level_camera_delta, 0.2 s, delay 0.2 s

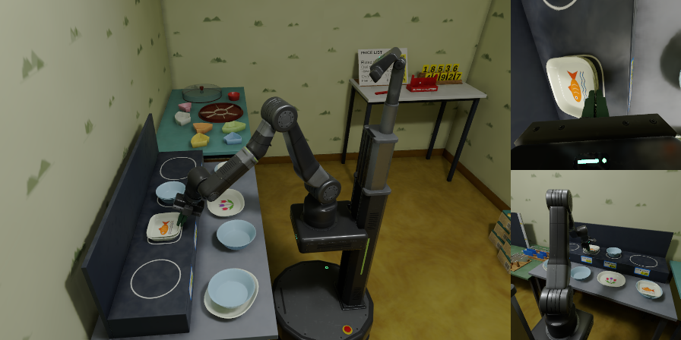R -305 915 1055, -43 90 -3, 90 43 6, 2. Base. Camera 1055, -1 54 84, 100 1 0

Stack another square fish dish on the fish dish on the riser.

R500500500500500500516 B500500500
